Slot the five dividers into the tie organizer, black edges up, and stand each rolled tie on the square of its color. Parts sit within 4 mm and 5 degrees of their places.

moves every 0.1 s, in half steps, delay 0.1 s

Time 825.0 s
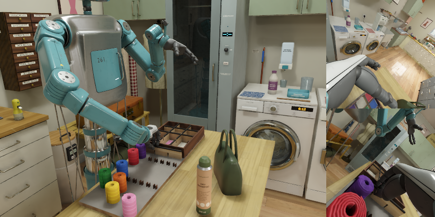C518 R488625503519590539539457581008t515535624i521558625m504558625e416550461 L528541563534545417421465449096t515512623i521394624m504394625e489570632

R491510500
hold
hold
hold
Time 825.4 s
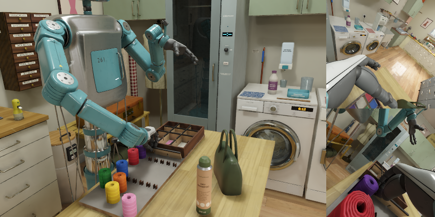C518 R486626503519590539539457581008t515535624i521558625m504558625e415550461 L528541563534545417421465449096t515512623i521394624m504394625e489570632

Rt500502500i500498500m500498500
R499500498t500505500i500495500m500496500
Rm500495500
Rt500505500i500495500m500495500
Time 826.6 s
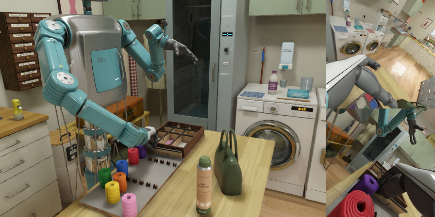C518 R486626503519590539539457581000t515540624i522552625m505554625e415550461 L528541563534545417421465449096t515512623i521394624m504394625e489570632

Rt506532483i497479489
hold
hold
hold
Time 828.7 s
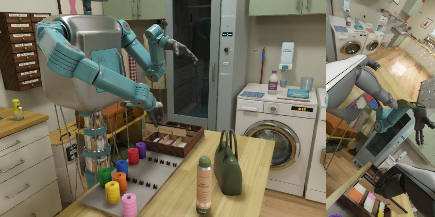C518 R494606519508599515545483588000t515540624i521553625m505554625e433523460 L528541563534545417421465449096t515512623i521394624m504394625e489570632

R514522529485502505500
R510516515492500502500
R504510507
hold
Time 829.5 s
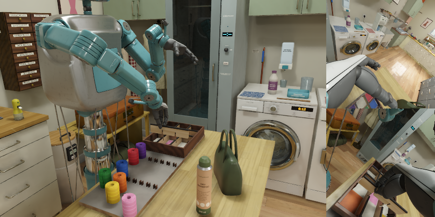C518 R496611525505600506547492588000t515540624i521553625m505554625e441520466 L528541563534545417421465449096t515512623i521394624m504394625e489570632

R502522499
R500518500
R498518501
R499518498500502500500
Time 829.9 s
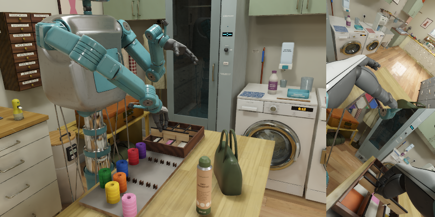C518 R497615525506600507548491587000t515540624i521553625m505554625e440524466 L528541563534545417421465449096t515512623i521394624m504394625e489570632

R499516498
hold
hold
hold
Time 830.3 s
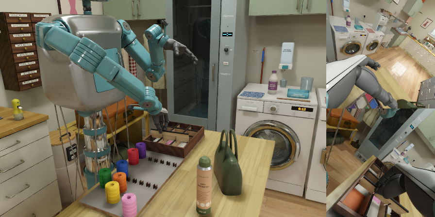C518 R496617525507600507549491587000t515540624i521553625m505554625e440526466 L528541563534545417421465449096t515512623i521394624m504394625e489570632

R500502500t503517493i499489495m500494497
R500500500t501500500i500499500m500499500
R500500500t500499500i500501500m500501500
R500498500t500499500i500502500m500502500
R500490500t500499500i500502500m500502500
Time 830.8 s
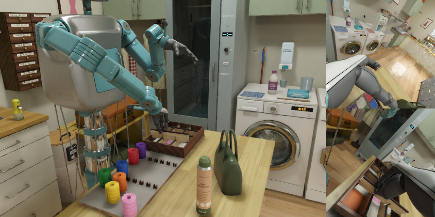C518 R496617525506600507549491587002t515538624i522555626m505555625e440525466 L528541563534545417421465449096t515512623i521394624m504394625e489570632

R503480496t500498500i500503500m500503500
R513470489495498503500t500495500i500506500m500505500
R523468479488498508500
R538478472484496512500
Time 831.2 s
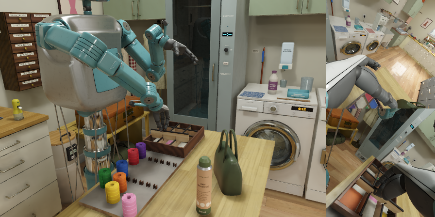C518 R498612523505600504548494587009t515535624i522559625m505559625e441522466 L528541563534545417421465449096t515512623i521394624m504394625e489570632

R542494468482496513500
R534502474485498510500i499500500m499500500
R522506480490498507500
R511520490
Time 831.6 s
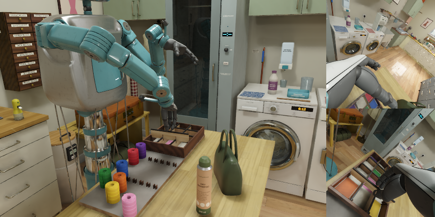C518 R505611517497600493546508588013t515533624i521561625m504561625e447517472 L528541563534545417421465449096t515512623i521394624m504394625e489570632

R504536498
R500544500
R496550497i501503501m500502501
R497552499i501505501
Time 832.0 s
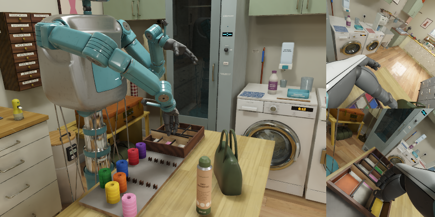C518 R506617516496600493546508589010t515533624i521556624m504559624e448522475 L528541563534545417421465449096t515512623i521394624m504394625e489570632

R496554500i501508502
R496546500498500501500i501510503m500506504
Ri501512504m500508505
Ri500514504m500510506
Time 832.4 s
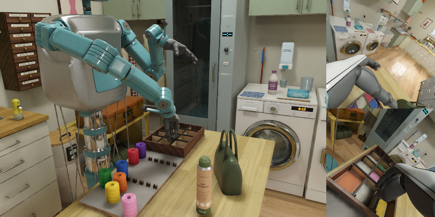C518 R506622516497600493546508589007t515533624i521554623m504555622e448528476 L528541563534544417421465449096t515512623i521394624m504394625e489570632

Ri500515504m500511506
Ri500517504m500512507
Ri500518504m499513507
R496520500i501519504m499514507
R498506501i501519504m499514507
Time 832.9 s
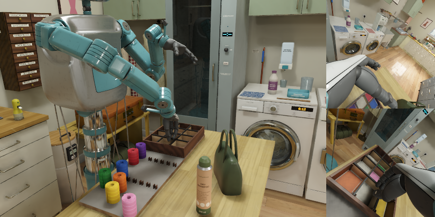C518 R506622516497600493546508589008t515533624i521555624m505557623e448528476 L528541563534544417421465449096t515512623i521394624m504394625e489570632

R496490502i501519504m499515507
R496484506i501517503
R494484510i501511502
R478490515i500495500m499504501
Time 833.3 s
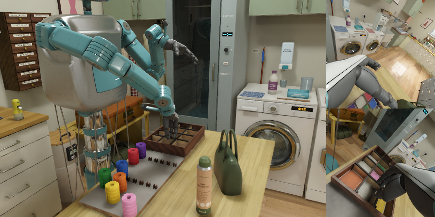C518 R506620516496600492546508589022t515533624i521572627m504568629e448525475 L528541563534545417421465449096t515512623i521394624m504394625e489570632

R464496518i500488498m500494497
R465502515i499487498m500490496
R477506512m501491496
R489512505
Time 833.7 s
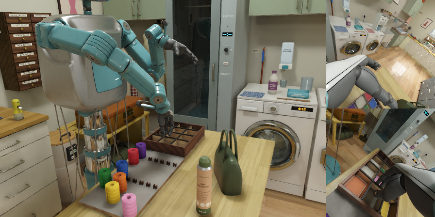C518 R500619519496600492546509588018t515532624i521565626m504566628e448520474 L528541563534544417421465449096t515512623i521394624m504394625e489570632

R495520503
R500526500i500499499
R500526500
hold
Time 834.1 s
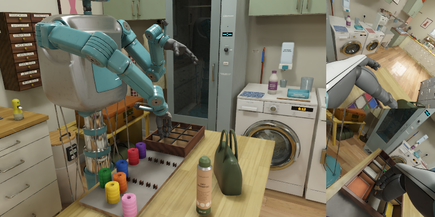C518 R499621520496600493546508588011t515532624i521558624m504560625e448523474 L528541563534544417421465449096t515512623i521394624m504394625e489570632

R496522493i500504502
Ri500506502
Ri500506503m500504502
Ri500507503m499505503
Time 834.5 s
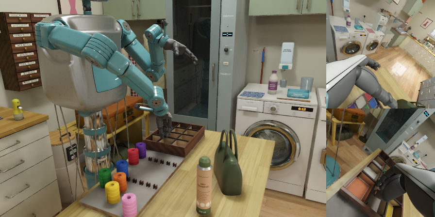C518 R499621521497600493546507588010t515533624i521557624m504558624e448523474 L528541564534544417421465449096t515512623i521394624m504394625e489570632

Ri500508503
R496520491i501509503m499506503
R496506493i501510503
R496490493m500506502
R498482496i500508502m500505501
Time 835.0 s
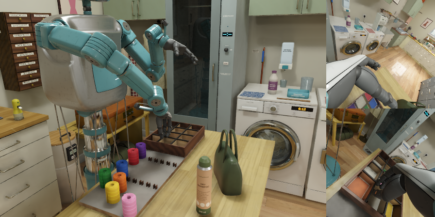C518 R498620520496600493546508589016t515533624i522564627m504563627e448521474 L528541563534545417421465449096t515512623i521394624m504394625e489570632

R502478499i500502500m500500499
R511480495i500496499m500497499
R521484489i500495498
R523492488i500495499
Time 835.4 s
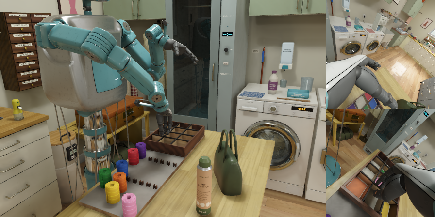C518 R500617519496600492546509588016t515532624i522565626m504563626e448519473 L528541563534544417421465449096t515512623i521394624m504394625e489570632

R516502492
R509514496
R504522498
R500526500
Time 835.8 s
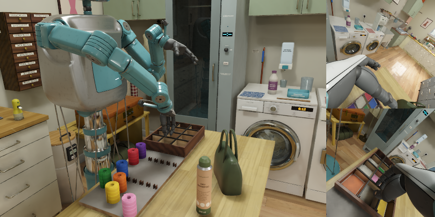C518 R503618517496600492546509588014t515532624i521561626m504562626e448521474 L528541563534545417421465449096t515512623i521394624m504394625e489570632

R500528500
R500526500
R498524501
R498522501i500502500
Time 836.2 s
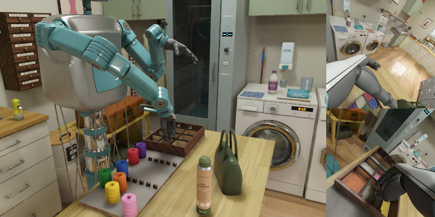C518 R503622517497600493546508588010t515532624i521558625m504557623e448526475 L528541563534544417421465449096t515512623i521394624m504394625e489570632

hold
Ri500505501m500507504
Ri500506501m500509504
Ri500507502m500510505
Ri500508502m500511505
Rm500512505
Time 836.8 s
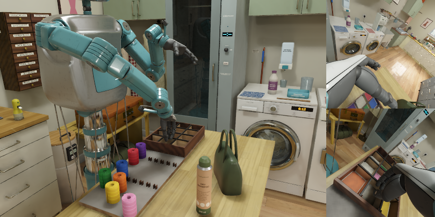C518 R503623517497600493546507588009t515533624i521558624m504556623e448527475 L528541563534545417421465449096t515512623i521394624m504394625e489570632

Ri500508502m500513505e494520501
Ri500509502m500513506e487534495
Rm500514506e481542494
Ri500509502m499515506e480546496
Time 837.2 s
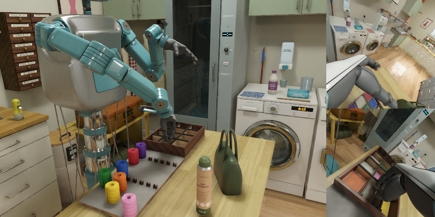C518 R503623517498600493546507588011t515533624i521559625m505557624e445531473 L528541563534545417421465449096t515512623i521394624m504394625e489570632

Rm499515506e479548499
Ri500509502m499516506e479550502
Re478552504
Rm499517506e478554509
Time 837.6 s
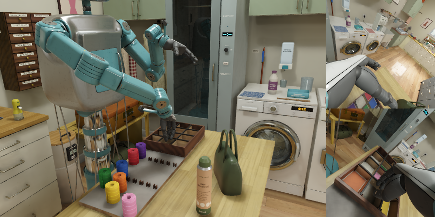C518 R503622517498600493546507588012t515533624i521560625m504558624e441537472 L528541563534545417421465449096t515512623i521394624m504394625e489570632

R498518505i501509503m499517506e478554515
Rm499518505e478554520
Rm499518505e480556523
Rm499518505e480556528
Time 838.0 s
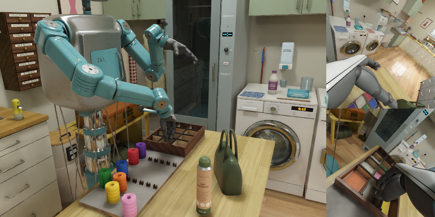C518 R503622516497600493546507588013t515533624i521562626m504559625e435547472 L528541563534544417421465449096t515512623i521394624m504394625e489570632

Ri501507501e483554533
Rm498518505e485550537
Re487548542
Re487548546
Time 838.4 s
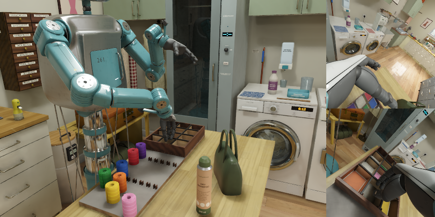C518 R503622516497600493546507588013t515533624i521562626m504560625e430557477 L528541563534545417421465449096t515512623i521394624m504394625e489570632

Ri501506500m498519505e489546550
R501518506e493542553
Re494538556
R501512506t500495500i501511501m499524505e498528546
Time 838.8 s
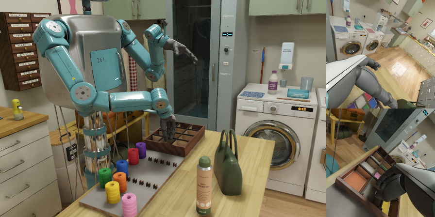C518 R503622516498600493546507588013t515533624i521562625m504560625e427566485 L528541563534545417421465449096t515512623i521394624m504394625e489570632

R501502506t500490500i500517500m499531503e501510520
R501490506t500485500i500524499m499536501
R501482506t500487500m500535498
R496474497498502501500i500503500m501526497
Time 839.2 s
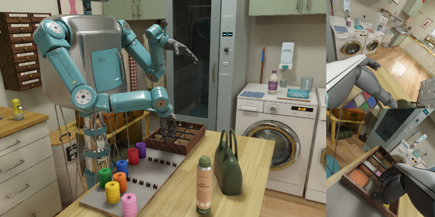C518 R503620517496600493546508588052t515520624i522584625m503590627e426569490 L528541563534545417421465449096t515512623i521394624m504394625e489570632

R488464477497508499500i500494501m501509498
R478462455496516497500m501488500
R469468437496526496500m500481501
R464478428493534495500m500481500
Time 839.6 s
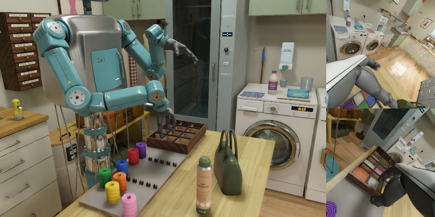C518 R500614511497600491554509584055t515516624i521579626m504594625e422569485 L528541563534544417421465449096t515512623i521394624m504394625e489570632

R460484424492536493500m500488500e430512472
R460488424492536493500e428514482
R459492422492536493500
R459494422492536493500
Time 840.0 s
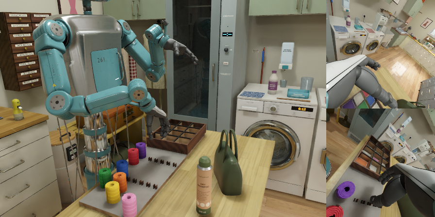C518 R490610492499599485577510564047t515516624i521578626m504578625e404572478 L528541563534544417421465449096t515512623i521394624m504394625e489570632

R461496421494536492500
R461498421494538492500
R459500422492538493500
R459500422492536493500
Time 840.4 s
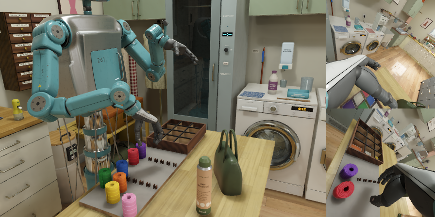C518 R483609477501598481590508543047t515516624i521578626m504578625e394571475 L528541563534545417421465449096t515512623i521394624m504394625e489570632

R461502421493536495500
R461504421493536495500
R462504423492536493500e460510518
R460504424492536493500e469520536
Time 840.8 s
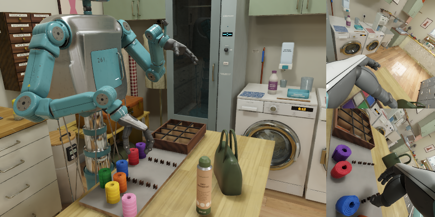C518 R474610460499597476598505517047t515516624i521578626m504578625e382571474 L528541563534545417421465449096t515512623i521394624m504394625e489570632

R460508424492538493500e480526546
R461510421492538493500e492530551
R462512423492536493500e499528547
R464512427493532495500e508524543
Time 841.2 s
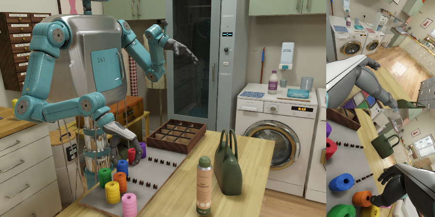C518 R466611443498596472599499489047t515516624i521578626m504578625e378576483 L528541563534545417421465449096t515512623i521394624m504394625e489570632

R465514435494528496500e510516533
R472514447495520498500
R481510462496510497500
R491506478497504499500
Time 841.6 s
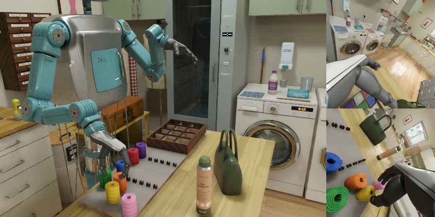C518 R459614430495595469596495472047t515516624i521578626m504578625e379579489 L528541563534545417421465449096t515512623i521394624m504394625e489570632

R497502490
hold
hold
R500518504
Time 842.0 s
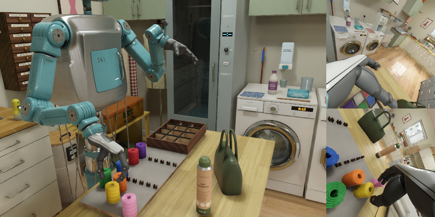C518 R458614428495595468596495471047t515516624i521578626m504578625e378579489 L528541563534545417421465449096t515512623i521394624m504394625e489570632

R501534506
R500538504
R501530502
R501520502
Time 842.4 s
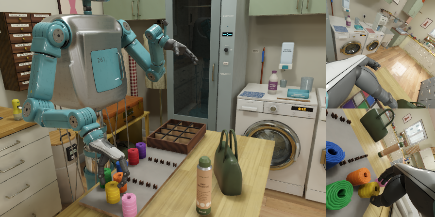C518 R458620429495595468596495471047t515516624i521578626m504578625e379580491 L528541563534545417421465449096t515512623i521394624m504394625e489570632

R502512499
R500506500
hold
hold
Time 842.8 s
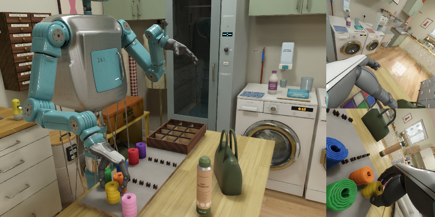C518 R458623429495595468596495471047t515516624i521578626m504578625e379580491 L528541563534545417421465449096t515512623i521394624m504394625e489570632

hold
Rt500504500i500495500m500495500
hold
Ri500495500m500495500
Rt500504500i500494500m500495500
Rt500499500i500499500m500495500
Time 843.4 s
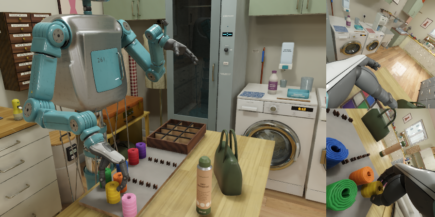C518 R458623429495595468596495471040t515518625i522573626m504573626e379580492 L528541563534545417421465449096t515512623i521394624m504394625e489570632

Rt500505499i499497499m500499499
Rt501512498i499494498m500498499
Rt501518497i499490498m500497499
R500494500t501516497m500496499
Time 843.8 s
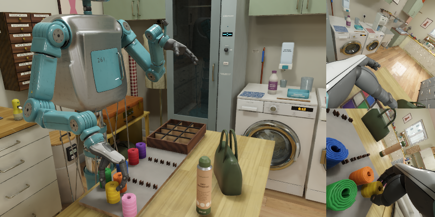C518 R458623429495595468596495471037t515519624i521572625m504572625e379580492 L528541563534545417421465449096t515512623i521394624m504394625e489570632

R500484500t501516497i500489498m500494498
R500464500e494494487
R500442500500498500500i500489498
R510432515500492500500
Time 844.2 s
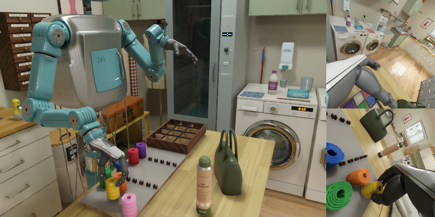C518 R458617429495595468596495471034t515522624i521571625m504570625e379580490 L528541563534545417421465449096t515512623i521394624m504394625e489570632

R529432539500482500500
R547444564500474500500
R558464581501472502500e521500494
R565480591502472499500e528504502
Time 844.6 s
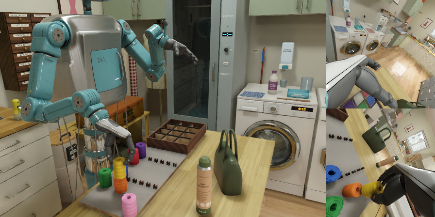C518 R465604439500594467599495485033t515522624i521570625m504570625e380578488 L528541563534545417421465449096t515512623i521394624m504394625e489570632

R566488592502470499500e532506506
R566492592500470500500e538506510
R566494592500470500500e544506512
R566496592500470500500e546506513
